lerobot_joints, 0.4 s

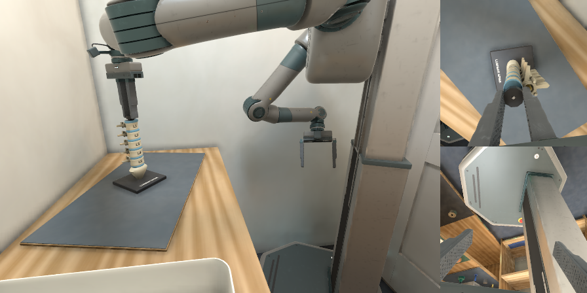R joints 44 -13 147 130 -44 -99 -56, 45 -220 767, -10 52 -85, -99 0 12, 128. L joints 75 39 -70 86 -102 99 124, 680 276 1067, 0 0 -100, 98 -18 0, 29. Torso joints 847. Base. Camera 111 863 1192, 36 -88 -31, -93 -37 -2
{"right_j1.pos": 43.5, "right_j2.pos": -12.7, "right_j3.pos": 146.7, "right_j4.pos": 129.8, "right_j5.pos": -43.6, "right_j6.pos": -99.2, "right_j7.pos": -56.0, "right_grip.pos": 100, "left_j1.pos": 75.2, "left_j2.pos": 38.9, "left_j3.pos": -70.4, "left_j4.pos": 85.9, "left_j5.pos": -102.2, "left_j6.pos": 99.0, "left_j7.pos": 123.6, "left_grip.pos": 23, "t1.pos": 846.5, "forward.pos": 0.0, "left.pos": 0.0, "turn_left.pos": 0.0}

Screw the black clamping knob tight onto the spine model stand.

{"right_j1.pos": 43.5, "right_j2.pos": -12.7, "right_j3.pos": 146.7, "right_j4.pos": 129.8, "right_j5.pos": -43.6, "right_j6.pos": -99.1, "right_j7.pos": -56.0, "right_grip.pos": 100, "left_j1.pos": 77.0, "left_j2.pos": 39.2, "left_j3.pos": -73.4, "left_j4.pos": 85.7, "left_j5.pos": -100.6, "left_j6.pos": 97.5, "left_j7.pos": 72.2, "left_grip.pos": 15, "t1.pos": 846.6, "forward.pos": 0.0, "left.pos": 0.0, "turn_left.pos": 0.0}
